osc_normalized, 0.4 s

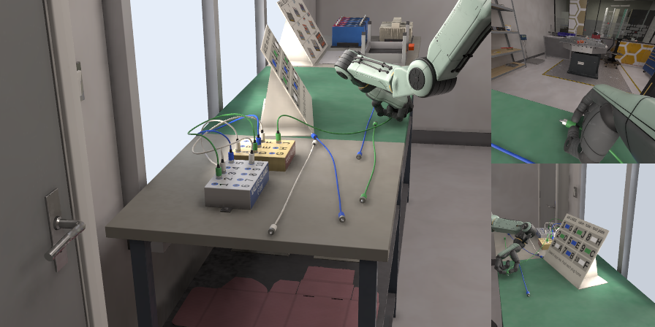R 340 -547 11, -2 -48 -88, -100 5 0, 0, tips 22 41 127, 25 68 130, 8 52 81, -13 49 72. Base. Camera 274 1637 673, 23 -91 -35, -97 -23 -4

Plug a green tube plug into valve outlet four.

[-0.001, 0.000, 0.059, 0.000, 0.000, 0.000, 0.99, 0.004, 0.011, 0.000, 0.003, -0.011, 0.000, 0.000, 0.006, -0.020, 0.000, 0.007, -0.017, 0.000, 0.000, 0.000]
